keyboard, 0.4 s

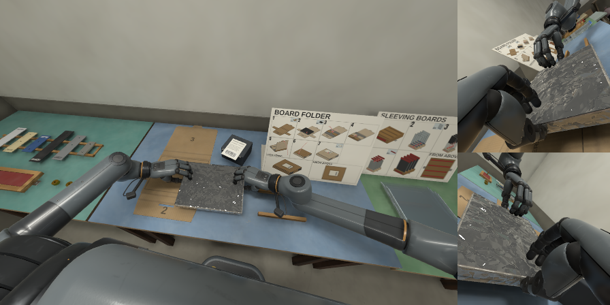R 49 554 297, -41 88 24, -76 -48 45, 28, tips 16 23 124, 25 67 125, 6 67 125, -14 67 121. L -180 552 322, 47 87 14, -84 49 -22, 27, tips 16 -23 124, 25 -67 125, 6 -67 124, -14 -67 121. Base. Head 12 50. Camera 1420, 0 77 64, 100 0 0

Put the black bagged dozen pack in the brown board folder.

R> a80 f4 w31 x15 L> a81 f4 w31 x15
